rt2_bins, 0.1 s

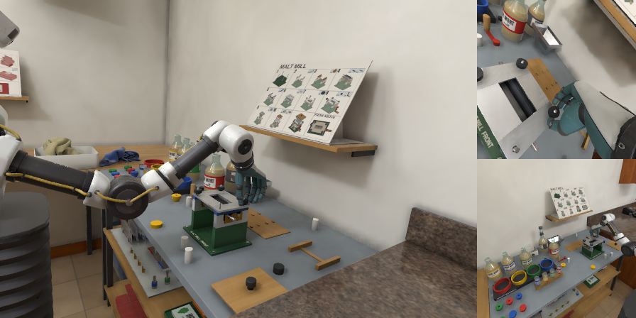R 685 -270 149, 0 0 -100, 90 44 0, 29, tips 15 25 125, 21 70 125, 4 69 125, -13 68 121, -28 72 109. Base. Camera 150 -970 471, 57 80 -22, 82 -56 8

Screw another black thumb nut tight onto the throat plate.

0 128 128 128 128 128 121 198 128 130 128 128 127 128 128 126 128 128 127 128 128 126 128 128 128 128
